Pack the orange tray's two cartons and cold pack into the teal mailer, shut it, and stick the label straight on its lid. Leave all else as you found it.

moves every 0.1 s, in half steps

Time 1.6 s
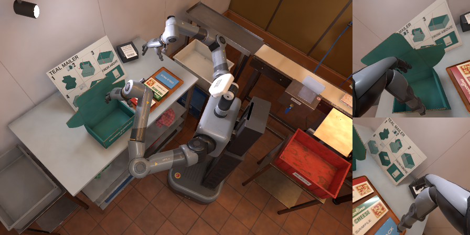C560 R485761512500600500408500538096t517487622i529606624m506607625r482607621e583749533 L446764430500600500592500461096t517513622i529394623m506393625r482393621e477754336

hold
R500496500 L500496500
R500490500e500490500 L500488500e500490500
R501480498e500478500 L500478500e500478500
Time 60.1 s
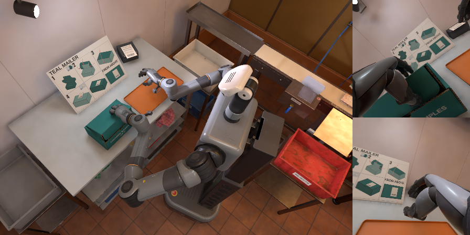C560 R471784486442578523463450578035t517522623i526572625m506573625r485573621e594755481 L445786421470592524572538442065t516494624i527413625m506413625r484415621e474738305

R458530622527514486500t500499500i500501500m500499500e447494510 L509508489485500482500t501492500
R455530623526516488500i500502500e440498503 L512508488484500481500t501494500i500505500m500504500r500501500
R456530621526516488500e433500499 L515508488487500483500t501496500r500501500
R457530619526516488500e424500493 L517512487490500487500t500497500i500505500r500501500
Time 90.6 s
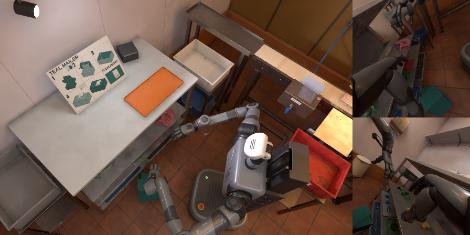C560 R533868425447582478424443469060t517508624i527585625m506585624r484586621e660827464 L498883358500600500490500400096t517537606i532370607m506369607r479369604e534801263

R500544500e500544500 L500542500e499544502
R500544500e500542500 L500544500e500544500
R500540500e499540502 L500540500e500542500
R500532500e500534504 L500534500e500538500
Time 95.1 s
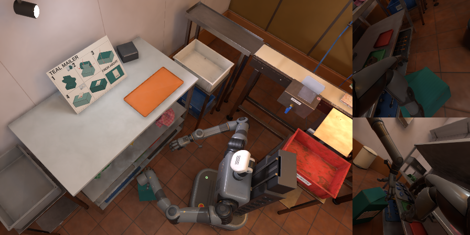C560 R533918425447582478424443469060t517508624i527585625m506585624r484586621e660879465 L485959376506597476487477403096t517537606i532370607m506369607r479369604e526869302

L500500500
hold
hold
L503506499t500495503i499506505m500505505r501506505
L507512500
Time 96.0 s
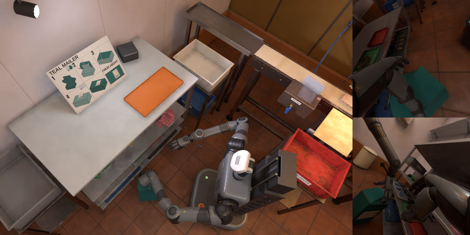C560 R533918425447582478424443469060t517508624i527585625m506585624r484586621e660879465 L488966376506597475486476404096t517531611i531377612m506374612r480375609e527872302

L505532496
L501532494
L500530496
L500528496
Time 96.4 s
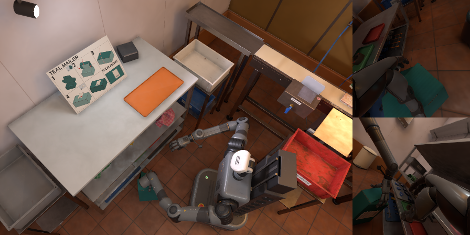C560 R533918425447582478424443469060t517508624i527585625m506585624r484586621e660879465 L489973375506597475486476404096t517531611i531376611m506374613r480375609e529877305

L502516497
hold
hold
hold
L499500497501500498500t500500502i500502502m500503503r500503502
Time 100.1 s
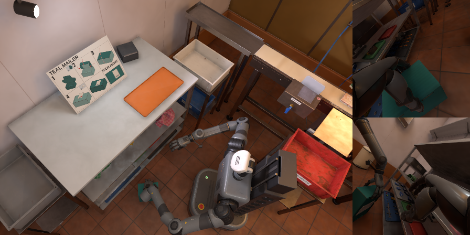C560 R533918425447582478424443469060t517508624i527585625m506585624r484586621e660879465 L489974362507600493502493400092t514508622i529398624m506401624r482390618e532878284

Lt509455500m498514500
Lt510455500m498514500
Lm498514500
Lm498513500
Li498531502m498513500
Lm498513500
Lm498513500
Lm498513500
Lt504477503i499515502m499507500
Lt499500500i500501500m500501500
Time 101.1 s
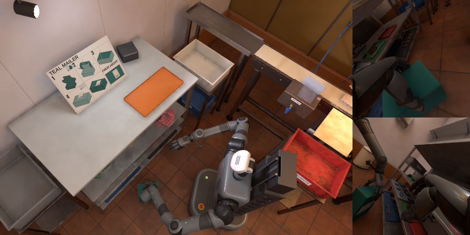C560 R533918425447582478424443469060t517508624i527585625m506585624r484586621e660879465 L489973362507599493502493400093t516509622i529398624m506401624r482390618e532877284

Lt500501500i500499500m500499500r500499499
Lt500501500i500499500m500498500r500498499
Lt501501500i500499501m500498500r500497498
Lt501501500i500502502m500497501r500496498
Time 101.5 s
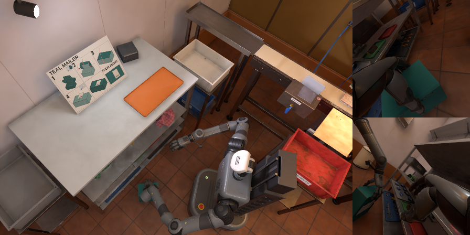C560 R533918425447582478424443469060t517508624i527585625m506585624r484586621e660879465 L489974362508599493503493400096t516512622i529394623m506399624r481388617e532878283

Lt501506498i500495499m500492499r499490494
Lt501510495i501493496m500490497r499490494
Lt501508496i501491495m500492497r499490493
Lt500502498r500495497
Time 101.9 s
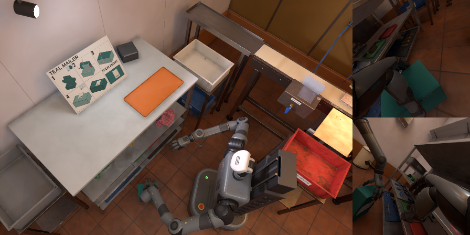C560 R533918425447582478424443469060t517508624i527585625m506585624r484586621e660879465 L489974362508599494503493400096t517520618i530388621m506389622r480377610e532878283

Lt500498501i501494496r500499500
Lt500498501i501496496r500502502
L498500499r500504503
L496498500502498501500i500502499r500504503
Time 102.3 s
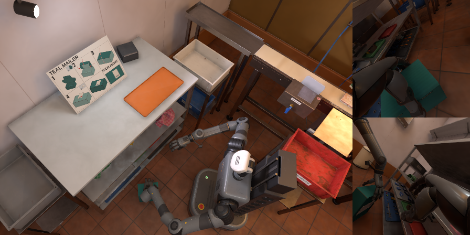C560 R533918425447582478424443469060t517508624i527585625m506585624r484586621e660879465 L489974362508599493503493400096t517519619i530384618m506388622r480377610e532878283

L491496499504496500500i500504502r500505504
L487494499506494501500r500505504
L483496497509494501500r500505503
L482496496509494501500r500504503
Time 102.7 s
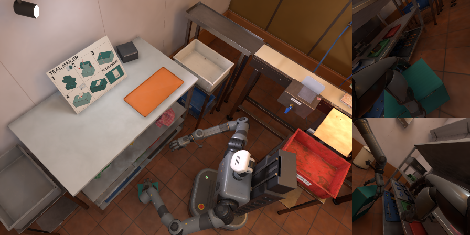C560 R533918425447582478424443469060t517508624i527585625m506585624r484586621e660879465 L486973362507600498507498400096t517519619i530388620m506388622r481383615e533879282

L482498496507494500500r500504503
L482500496506494501500r500503502
L488502497504496500500t500494503i499505503m500506503r500504502
L494504501t500489505i499510505m500511503r501509504
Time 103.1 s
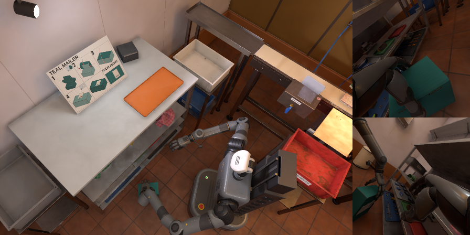C560 R533918425447582478424443469060t517508624i527585625m506585624r484586621e660879465 L483973361507600503511503401096t517518619i530389620m506389622r481387618e534880282

Lt500488504i499511504m500512502r501512503
Lt500489502i499511502m500511500r501511502
Lt500503499i500498499m500512500r501510500
Lt500491502i500503501m500503500r500502501
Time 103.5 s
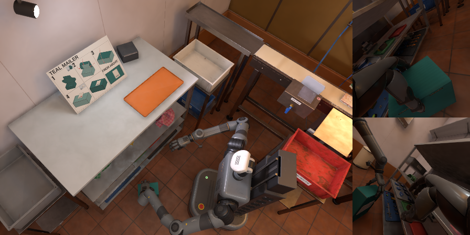C560 R533918425447582478424443469060t517508624i527585625m506585624r484586621e660879465 L482974361507600503511503401095t517511622i529397624m506401624r483400621e534881283

L500500500t500474504i500510503m500504501r500504501
Lt501457503i499520504m500506501r500502501
Lt501462502i499519504m500510501r500505501
Lt502457502i498526504m500518500r500506501
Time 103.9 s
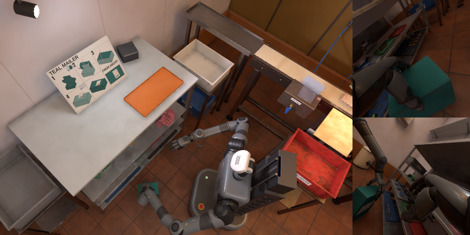C560 R533918425447582478424443469060t517508624i527585625m506585624r484586621e660879465 L482974361507600503511502401093t517507623i529396624m506400625r482398621e534881283

Li498527504
Li498527504
Li498525504m500516499
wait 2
L500500500
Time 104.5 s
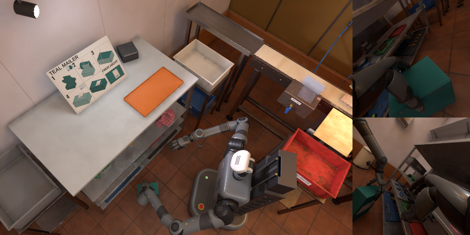C560 R533918425447582478424443469060t517508624i527585625m506585624r484586621e660879465 L482974361507600503511502401093t516509623i529397624m506402625r483399621e533880283

L500496500e498492496
L500490500
L500482500
L497476501
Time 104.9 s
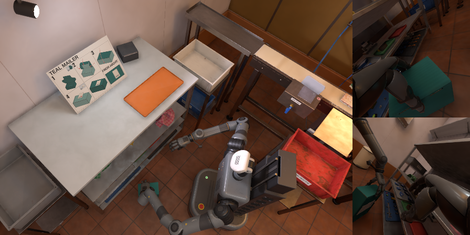C560 R533918425447582478424443469060t517508624i527585625m506585624r484586621e660879465 L483972361508600503511502401093t516509623i529397624m506402625r483399621e533879282

L497472501
L499476502
hold
hold
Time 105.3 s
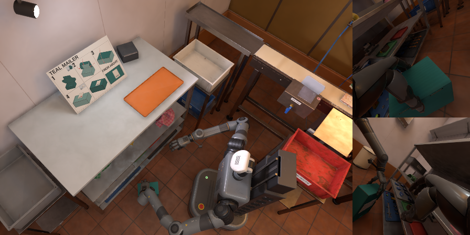C560 R533918425447582478424443469060t517508624i527585625m506585624r484586621e660879465 L482969361507600503511502401093t516509623i529397624m506402625r483399621e532877280

hold
hold
Lt504456502i498524503r500505501
hold
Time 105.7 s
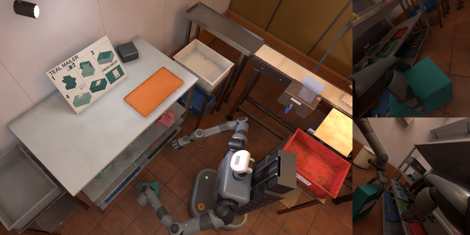C560 R533918425447582478424443469060t517508624i527585625m506585624r484586621e660879465 L482969361507600503511502401091t517508623i529399625m506402625r483400621e532877280

hold
Lt501464499i499518501m500512499r500504500
Lt500478493i499517497m500510499r500503500
Lt501473487i498528493m500525497
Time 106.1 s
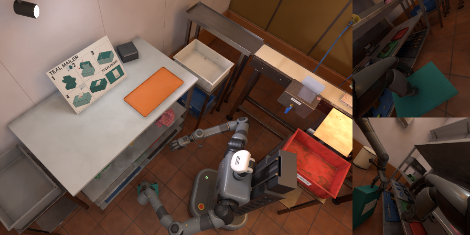C560 R533918425447582478424443469060t517508624i527585625m506585624r484586621e660879465 L482967362507600503511502401035t518472625i527420627m506419624r483406622e532876280

Lt500483492i498521495m500521498
Lt500492496i499515497m500517499
Lt500503500i500505499m500509499r500499499
Lt500504502i500502500m500506500
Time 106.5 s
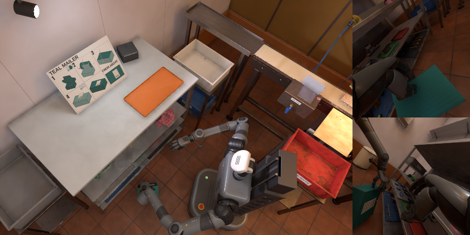C560 R533918425447582478424442469060t517508624i527585625m506585624r484586621e660879465 L482967362506600503511503401016t518467621i525434624m506434625r483406621e532876280

Lt499505501
Lt499505502i500499501
Lr500501500
Lt499504501i500499500
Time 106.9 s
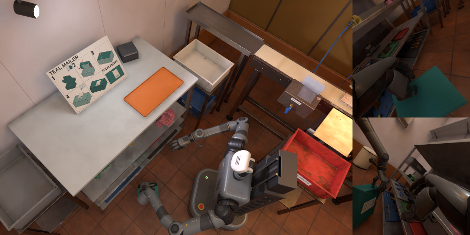C560 R533918425447582478424442469060t517508624i527585625m506585624r484586621e660879465 L482966362506600503511503401018t518469622i525433625m506437625r483406621e532876280

Lt499504501i500499500
hold
Lt499526502i502478501m500472500
Li502478500
L505520496t499503501i500498500m500491500r502517501
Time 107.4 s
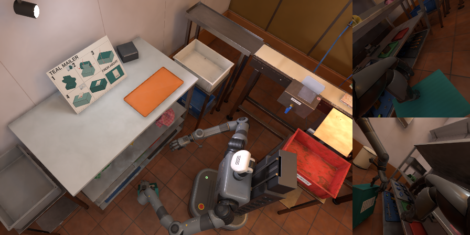C560 R533918425447582478424442469060t517508624i527585625m506585624r484586621e660879465 L482967362506600503511502401056t518489624i527416626m506417625r483406621e532876280

Lt498494499i499507499m500506499r501516500
Lt498494499i500503499m500504499r501508500
Lt498505499i501491499m500492499r499493499
Lt498511500i501487500m500488500r499489500
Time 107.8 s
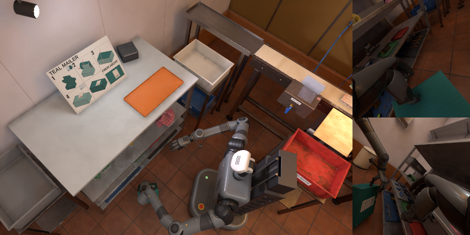C560 R533918425447582478424443469060t517508624i527585625m506585624r484586621e660879465 L482967362507600502511502401055t517490623i527419624m506418624r484418621e532876280

Lt498510500
Lt499506500
Lt499502500
hold
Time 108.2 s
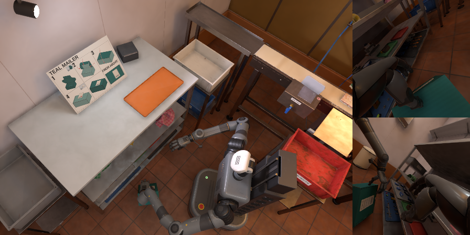C560 R533918425447582478424443469060t517508624i527585625m506585624r484586621e660879465 L482968362507600503511502401076t517502623i528410625m506410625r484410621e532876280

Lt499498500
Lt499496501
R500502500 Lt499495501
R500500500 L500500500500500500500
Lt498494501
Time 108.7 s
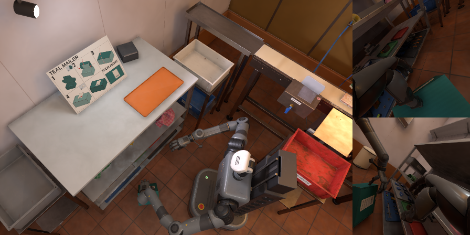C560 R533918425447582478424443469060t517508624i527585625m506585624r484586621e660879465 L482967362507600502511502401073t517500624i528410625m506410625r484410621e532876280

Lt498494500
hold
Lt499496500
hold
hold
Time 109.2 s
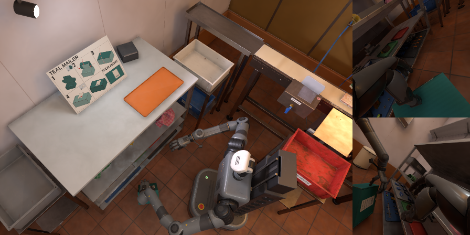C560 R533918425447582478424443469060t517508624i527585625m506585624r484586621e660879465 L482967362507600503511502401069t516495624i528410625m506410625r484410621e532876280

R500502500 Lt500499500
R500506500 Lt499500500
R500512500e500512500 L501504498t500501500e499506494
R498516499e499518502 Le498510492
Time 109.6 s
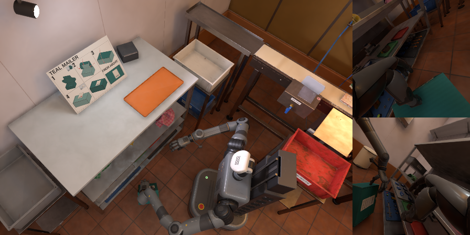C560 R533920425447582478424443469060t517508624i527585625m506585624r484586621e660880465 L482967362507600503511502401071t516497624i528410625m506410625r484410621e532876280

R498520499e499520502 Le497512489
R500524500e499524502 L501502498e497512489
R500530500e500528500 Le498514487
R500532500e500532500 Le498516487
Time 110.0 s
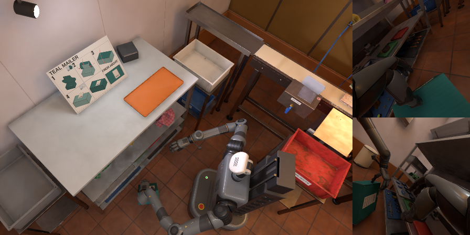C560 R533926425447582478424443469060t517508624i527585625m506585624r484586621e660886465 L482967362506600503511502401071t517497624i528410625m506410625r484410621e531878278

R500534500e500536500 Le497518486
R500538500e500538500 Le498518485
R500540500e500538500 Le499518486
R500542500e501542498 Le498520487
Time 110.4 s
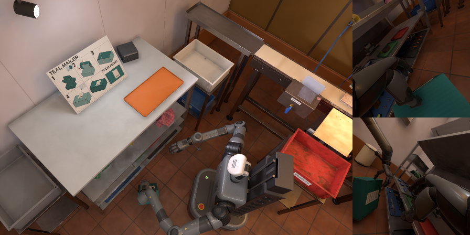C560 R533935425447582478424443469060t517508624i527585625m506585624r484586621e660894465 L482967362506600503511502401071t517497624i528410625m506410625r484410621e531882275

R500542500e501544498 Lt500499500e498520487
R500542500e500542500 Le500520488
R500544500e500542500 Le500522488
R500542500e500542500 L500502500e500522488
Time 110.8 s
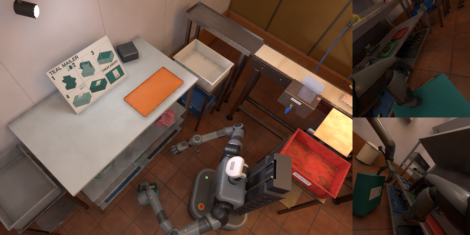C560 R533944425447582478424443469060t517508624i527585625m506585624r484586621e660904465 L482967362506600503511502401071t517497623i528410625m506410625r484410621e531886272

R500540500e499540502 Le500522488
R500538500e500538504 Le502522489
R500534500e499534502 Le501522491
R500532500e500532500 Le502520492
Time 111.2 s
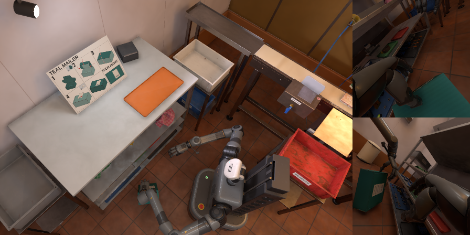C560 R533952425447582478424443469060t517508624i527585625m506585624r484586621e660912465 L482967362506600503511502401071t517498623i528410625m506410625r484410621e531891270

R500530500e500528500 Le501516494
R500524500e500524500 Le500514496
R500518500e500520500 L500504500e500512496
R500516500e500516500 Le499510497
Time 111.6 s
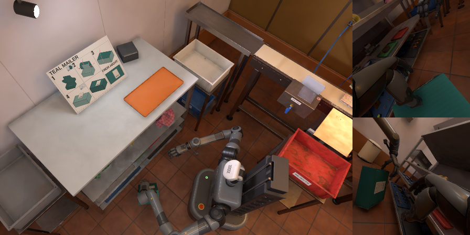C560 R533957425447582478424443469060t517508624i527585625m506585624r484586621e660918465 L482967362507600503511502401072t517498623i528410625m506410625r484410621e531894269

R500510500 L501504498
R500504500
R500502500
hold
hold
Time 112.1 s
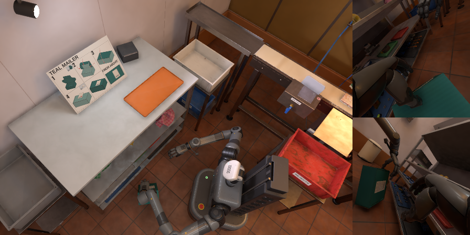C560 R533958425447582478424443469060t517508624i527585625m506585624r484586621e660919465 L482967362507600502511502401072t517498623i528410625m506410625r484410621e531894268

L500506493503498499500t501498501
L501508484504498500500
L501510472509496501500
L501514461512494500500
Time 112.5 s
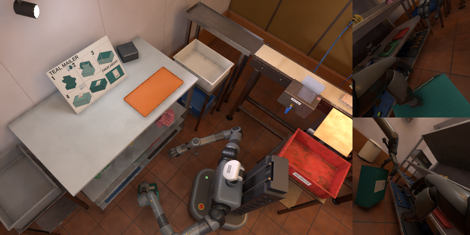C560 R533958425447582478424443469060t517508624i527585625m506585624r484586621e660919465 L482968358506600506513505401072t518498624i528409625m506410625r484410621e533894265

L500518453513492501500t499497500
L503520450515492502500
L504522451515494502500t498495500
L504524451515494502500
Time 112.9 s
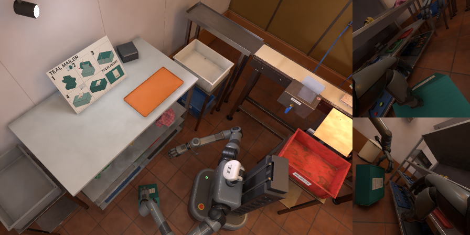C560 R533958425447582478424442469060t517508624i527585625m506585624r484586621e660919465 L482970348504599515518514403074t518500623i528409625m506410625r484410621e539896256

L503524453515492502500
L503526453515492502500t497493500
L504528455514492504500
L503528457516494505500t497492501
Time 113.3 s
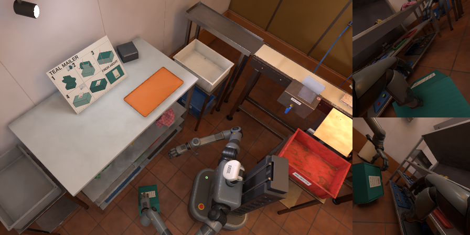C560 R533958425447582478424442469060t517508624i527585625m506585624r484586621e660919465 L483975338501597524524523406074t518500623i528409625m506410625r484410621e546898249

L503530457517494503500
L504532460517492503500t498491501e528526482
L505532461514492504500
L505534461514492504500
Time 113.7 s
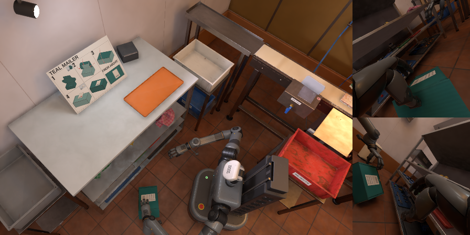C560 R533958425447582478424443469060t517508624i527585625m506585624r484586621e660919465 L483980329497594534528534410072t514498623i528409625m506410625r484410621e553903244

L506536464516492505500t502492501
L505536465516492505500t503492501
L504538467517494503500
L503536469516492505500t503495500e535558500
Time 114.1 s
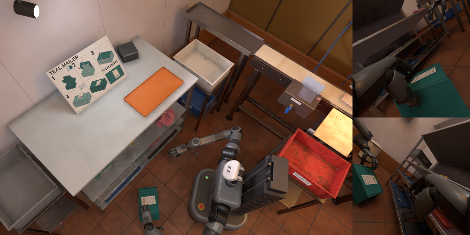C560 R533958425447582478424443469060t517508624i527585625m506585624r484586621e660919465 L484988321492590544532544416069t516495624i528409625m506410625r484410621e560912242

L503540472514492504500e542564505
L503540472514492504500t502496500e543566510
L503542472515492507500t502497500e540564515
L503544472513492506500t500504500e537562520
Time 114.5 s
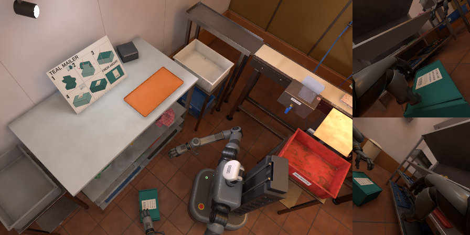C560 R533958425447582478424443469060t517508624i527585625m506585624r484586621e660919465 L485996315485584552535554423066t518492624i528409625m506410625r484410621e568925244

L504544474513492506500t499505500e534562528
L503546476513490506500t499505500e530558532
L503548476513490506500e519548535
L503544480511492505500
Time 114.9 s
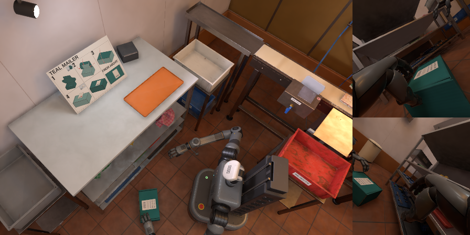C560 R533958425447582478424443469060t517508624i527585625m506585624r484586621e660919465 L485999309478577559537563432071t517497624i528409625m506410625r484410621e575938251

L504526490507496504500
hold
hold
hold
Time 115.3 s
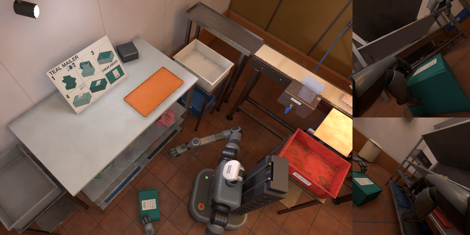C560 R533958425447582478424443469060t517508624i527585625m506585624r484586621e660919465 L485999308476575561537566434071t517497624i528409625m506410625r484410621e575940253

Lt516492501i501491498m500496501r500499500
Lt545467494i503475492m500483500r499489499
Lt556442478i504460483m500461494r497472494
Lt537425460i504464481m500452485r496456483
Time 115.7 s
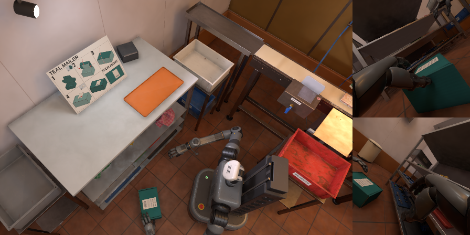C560 R533958425447582478424443469060t517508624i527585625m506585624r484586621e660919465 L486999308476575561537565434065t571461614i531377614m506381623r482390619e575940253

L499498502t498425455i503476483m500462482r496463482
Lt484453470i501489490r498480487
Lt485480487i501494493m500490491r499490491
Lt495495497i501495495m500493493r499493493
